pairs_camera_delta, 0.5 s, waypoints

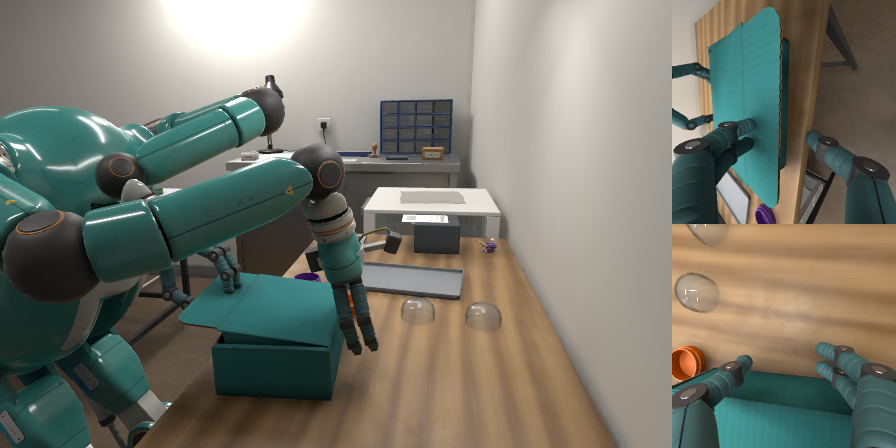R 38 144 681, 27 89 36, -2 38 -93, 69, tips 0 -44 145, 12 42 146, -12 43 146. L -193 112 734, 60 80 -1, -77 58 27, 55, tips 0 33 145, 12 -38 147, -12 -41 147. Base. Camera 363, -2 -97 -24

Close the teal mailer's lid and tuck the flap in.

R: rotation rx=+0.0 ry=-0.4 rz=-0.1 grip=+1 thumb thumb_x=+0 thumb_y=+0 thumb_z=+0 index index_x=+0 index_y=+0 index_z=+0 middle middle_x=+0 middle_y=+1 middle_z=+0 | L: position x=+0 y=+0 z=+0 rotation rx=+0.1 ry=+0.0 rz=+0.0 grip=-9 thumb thumb_x=+0 thumb_y=-1 thumb_z=+0 index index_x=+0 index_y=+5 index_z=+0 middle middle_x=+0 middle_y=+12 middle_z=+0 | base forward=+0 left=+0 turn_left=+0.0
